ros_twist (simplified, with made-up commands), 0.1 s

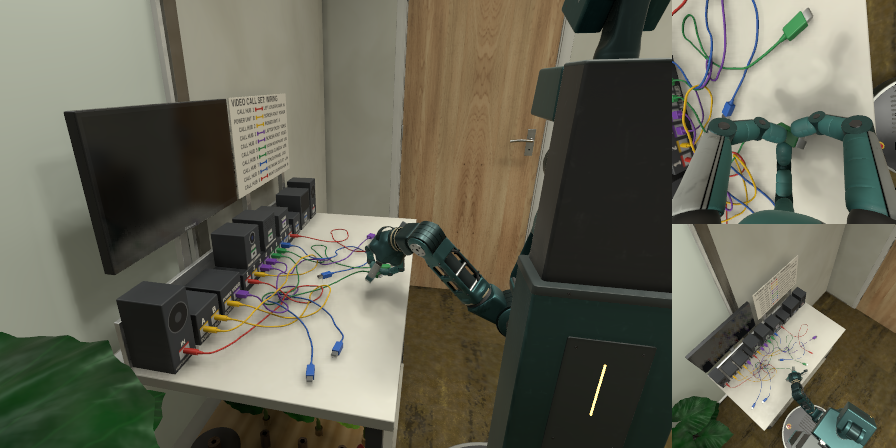R 205 400 48, 36 37 -86, -60 -61 -52, 12, tips 0 -6 133, 15 9 136, -17 10 136. Base. Camera -712 284 535, 91 22 -35, 23 -97 -1

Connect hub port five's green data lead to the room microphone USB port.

twist: {linear: {x: 0.017, y: 0.002, z: 0.001}, angular: {x: -0.06, y: -0.03, z: -0.21}}
gripper: {position: 0.000}
thumb: {thumb_x: 0.000, thumb_y: 0.017, thumb_z: -0.009}
index: {index_x: -0.011, index_y: -0.001, index_z: -0.009}
middle: {middle_x: 0.000, middle_y: 0.000, middle_z: 0.000}
cmd_vel: {linear: {x: 0.000, y: 0.000}, angular: {z: 0.00}}
